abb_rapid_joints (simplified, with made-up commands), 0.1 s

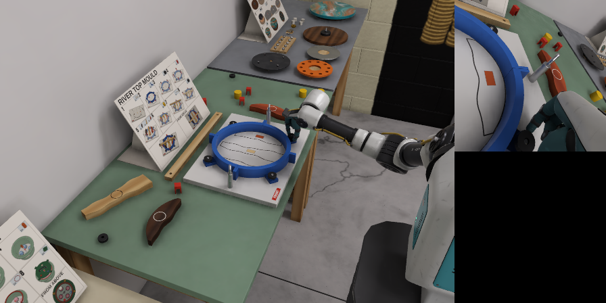R joints 20 46 74 22 -66 36, 480 -624 52, -1 0 -100, 71 -70 -1, 18, tips 16 24 124, 15 69 126, 7 45 69, -10 41 63, -21 40 56. Torso joints 371. Base. Camera 203 648 970, 31 -72 -61, -92 -39 -1
MoveAbsJ [19.6,46.1,73.9,22.5,-66.4,36.1], v10, fine, tool0;
g_MoveTo 18.2;
Set_thumb [16.3,23.7,124.5];
Set_index [14.7,68.8,125.7];
Set_middle [6.8,45.0,69.1];
Set_ring [-9.6,41.1,62.7];
Set_little [-21.3,40.3,56.4];
Set_torso [371.2];
Set_base [0.0,0.0,0.0];

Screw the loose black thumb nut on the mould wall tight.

MoveAbsJ [19.7,46.1,73.8,22.5,-66.4,36.1], v10, fine, tool0;
g_MoveTo 15.8;
Set_thumb [1.3,26.7,124.5];
Set_index [28.7,65.8,125.7];
Set_ring [-9.6,41.1,62.9];
Set_little [-20.7,40.4,55.5];
Set_base [0.1,0.1,0.0];
